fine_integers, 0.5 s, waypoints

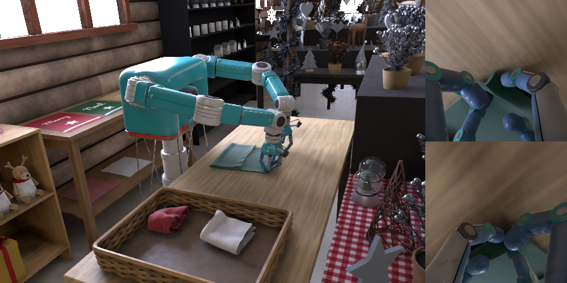R 506 -121 814, -7 0 -100, -100 -2 7, 1, tips 0 3 116, 19 0 91, 0 17 124, -19 0 91. L 500 100 813, -7 0 -100, 100 2 -7, 17, tips 0 16 123, 19 0 91, 0 -14 123, -19 0 91. Base. Camera 818 -1377 1445, -38 85 -36, 92 38 -7
50639,-12126,81415,22113,-21573,-815,105,0,256,11565,1906,0,9095,0,1701,12431,-1908,0,9088,49981,10033,81288,-21596,-22116,840,1712,0,1645,12265,1929,0,9111,0,-1407,12253,-1947,0,9110,0,0,0

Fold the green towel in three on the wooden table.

50685,-12227,80598,22102,-21599,-754,0,0,735,11233,1915,0,9088,0,511,12030,-1915,0,9088,49983,10100,80599,-21564,-22074,844,381,0,1661,12315,1919,0,9150,0,-56,11861,-1956,0,9103,0,0,1
